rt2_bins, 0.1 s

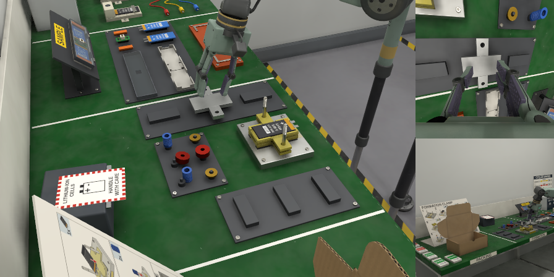R 677 143 56, 29 9 -95, 94 17 30, 48. Base. Camera 758 946 589, -6 -76 -65, -99 11 -3

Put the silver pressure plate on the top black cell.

0 129 128 125 126 134 128 71 128 128 128
